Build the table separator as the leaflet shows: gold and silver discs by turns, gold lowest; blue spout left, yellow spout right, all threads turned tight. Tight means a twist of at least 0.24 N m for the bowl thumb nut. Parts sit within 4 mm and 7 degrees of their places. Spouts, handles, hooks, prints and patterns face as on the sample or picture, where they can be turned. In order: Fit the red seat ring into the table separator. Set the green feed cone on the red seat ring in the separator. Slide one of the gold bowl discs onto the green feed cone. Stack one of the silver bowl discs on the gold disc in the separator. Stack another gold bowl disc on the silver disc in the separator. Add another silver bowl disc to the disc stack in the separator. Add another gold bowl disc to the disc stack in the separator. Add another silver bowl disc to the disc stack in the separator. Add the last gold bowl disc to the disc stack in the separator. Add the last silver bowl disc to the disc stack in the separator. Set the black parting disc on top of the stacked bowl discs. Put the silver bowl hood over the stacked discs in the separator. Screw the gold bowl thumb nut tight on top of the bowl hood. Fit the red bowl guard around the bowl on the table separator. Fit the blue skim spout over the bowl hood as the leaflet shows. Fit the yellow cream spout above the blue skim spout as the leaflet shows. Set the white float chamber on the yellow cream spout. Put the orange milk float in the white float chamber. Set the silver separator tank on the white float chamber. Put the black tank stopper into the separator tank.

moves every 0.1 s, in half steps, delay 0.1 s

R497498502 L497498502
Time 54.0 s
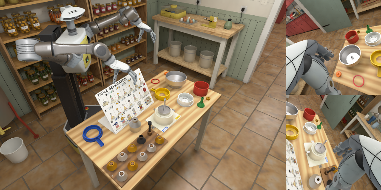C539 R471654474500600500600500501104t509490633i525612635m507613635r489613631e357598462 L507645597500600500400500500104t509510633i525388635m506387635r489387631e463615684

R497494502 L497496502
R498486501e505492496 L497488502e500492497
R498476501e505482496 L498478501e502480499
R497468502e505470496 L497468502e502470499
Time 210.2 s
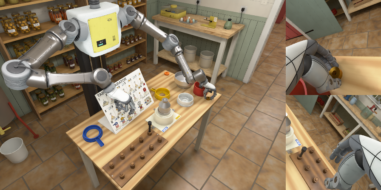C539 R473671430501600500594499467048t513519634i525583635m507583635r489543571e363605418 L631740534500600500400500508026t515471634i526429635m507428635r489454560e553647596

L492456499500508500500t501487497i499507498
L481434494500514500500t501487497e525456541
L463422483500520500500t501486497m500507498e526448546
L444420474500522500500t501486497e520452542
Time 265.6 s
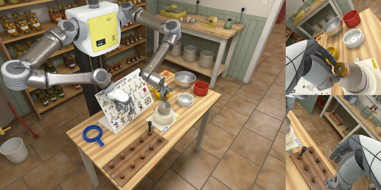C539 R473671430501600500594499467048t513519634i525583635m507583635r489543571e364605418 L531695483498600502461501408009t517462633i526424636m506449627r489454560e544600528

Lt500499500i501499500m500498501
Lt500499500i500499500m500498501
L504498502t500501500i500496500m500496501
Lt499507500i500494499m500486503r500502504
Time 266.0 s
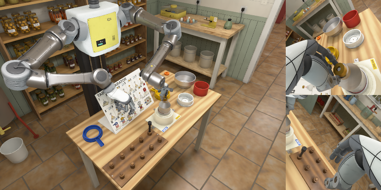C539 R473671430501600500594499467048t513519634i525583635m507583635r489543571e363605418 L531695483498600502461501408014t516465633i527422636m506447629r489454560e545600529

Lt498511500i499494499m501480505r500501506
Lt498511501i499498500m501476506r500501507
Lt499506501i499502500m501487504r500501506
Lt500501501i500504500m500495502r500501505
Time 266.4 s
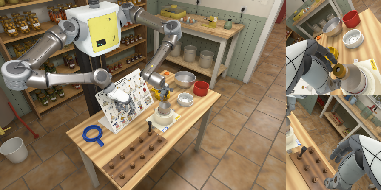C539 R473671430501600500594499467048t513519634i525583635m507583635r489543571e363605418 L532695483498600502461501408039t514476634i526417636m507424634r489455567e545600529

Lm500501500
Li500503500
Li500503500r500500501
hold
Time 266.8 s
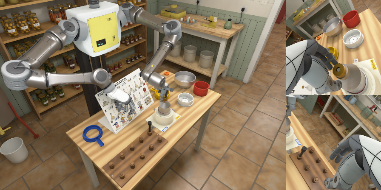C539 R473671430501600500594499467048t513519634i525583635m507583635r489543571e363605418 L532695483499600502461501408038t514476634i526421635m507423635r489456570e545600529

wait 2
Li500499500
Lt498510501i501486499m500493500r500500503
Lt495533499i500466495m500479499r499496520
Lt493550490i499449485m500454490r497465546
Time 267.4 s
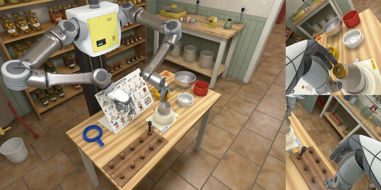C539 R473671430501600500594499467048t513519634i525583635m507583635r489543571e363605418 L532695483499600502461501408060t512487636i526408635m507415635r489456577e545600529

Lt494550481i498450477m500444479r496417540
Lt496533482m500460481r499414518
Lr503436491
Lm500493494
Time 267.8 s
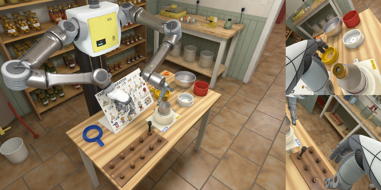C539 R473671430501600500594499467048t513519634i525583635m507583635r489543571e363605418 L532695483499600502461501408104t506536619i525358612m507361615r487368615e545600529

Lt500503496r502489493
Lt500501498
Lm499500500r500499500
L500492503496500498500t500499500i500504504m500504504r500504504
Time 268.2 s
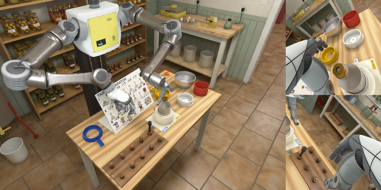C539 R473671430501600500594499467048t513519634i525583635m507583635r489543571e363605418 L532695483499600502461501408104t506539615i525358612m507358612r489357608e545600529

L500482503t500496502i500505505m500505505r500505505
L501478504499490498500t501493506i500508508m500507508r500507507
L502478506500478500500t501492508i500509508m500509508r500509508
L502480506500470500500t501489509i500511509m500511509r500510509
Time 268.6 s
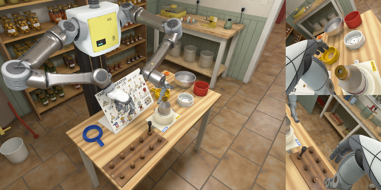C539 R473671430501600500594499467048t513519634i525583635m507583635r489543571e363605418 L532691483500600500469500405104t506532621i524366620m507365621r489365616e546598530

L505480506498466501500t501494505i500506505m500506505r500506504
L508480511498464501500i500505504m500505504r500505504
L509480513500464500500i500504503m500503503r500504503
L512482513501466502500t500499500m500503502e509492513
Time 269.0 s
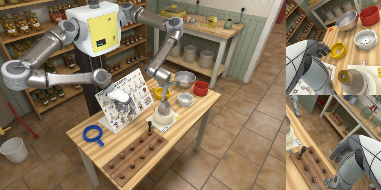C539 R473671430501600500594499467048t513519634i525583635m507583635r489543571e363605418 L533687484500600499495499400104t507526626i524374626m507374627r489373623e549596533

L516484515500466503500t500498500e512494513
L517486517498464501500t501497500e516496518
L520488520500464500500t500498501i500502501m500502500
L524486522500464500500t500499500i501500500m500501500
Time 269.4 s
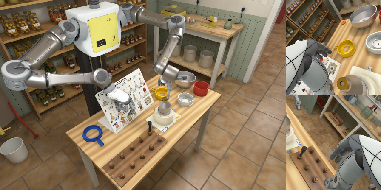C539 R473671430501600500594499467048t513519634i525583635m507583635r489543571e363605418 L537684487500600499522499402104t507523626i524376628m506375628r489375624e552594538

L523490525498464501500
L524492527498466501500i500499499m500499500
L527494527500466503500
L530496528500464503500e518496532
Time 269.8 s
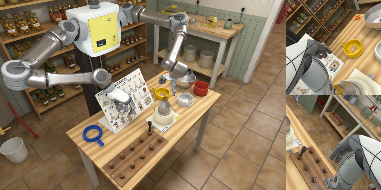C539 R473671430501600500594499467048t513519634i525583635m507583635r489543571e363605418 L543682492499600498547499412104t507522627i525376627m506375628r489375624e558594546

L533498528500464500500
L531498529500464500500
L527498527498466501500
L525498524498466501500
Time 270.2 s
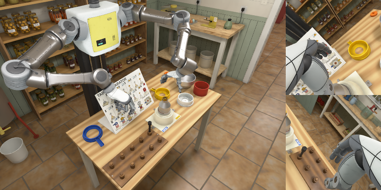C539 R473671430501600500594499467048t513519634i525583635m507583635r489543571e363605418 L549682498499600497569499428104t507522627i525376627m506375628r489375624e562593555

L525500524500464500500
L525500524500464500500
L525500524498464501500e513498535
L526502526498464501500e511496532
